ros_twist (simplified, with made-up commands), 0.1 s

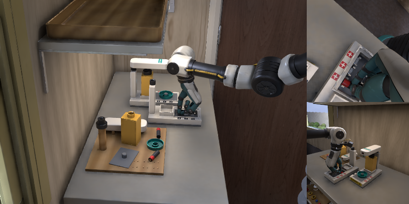R 456 -545 35, 44 2 -90, -90 1 -44, 0, tips 15 39 124, 17 52 125, 6 43 70, -9 41 62, -21 39 56. Base. Camera 490 676 715, 5 -88 -47, -100 -7 2

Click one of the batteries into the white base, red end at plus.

twist: {linear: {x: 0.019, y: 0.018, z: 0.058}, angular: {x: 0.00, y: 0.06, z: 0.31}}
gripper: {position: 0.010}
thumb: {thumb_x: -0.003, thumb_y: -0.019, thumb_z: 0.003}
index: {index_x: -0.007, index_y: 0.026, index_z: -0.001}
middle: {middle_x: 0.000, middle_y: 0.000, middle_z: 0.000}
ring: {ring_x: -0.001, ring_y: 0.002, ring_z: 0.011}
little: {little_x: 0.000, little_y: 0.000, little_z: 0.000}
cmd_vel: {linear: {x: 0.000, y: 0.000}, angular: {z: 0.00}}
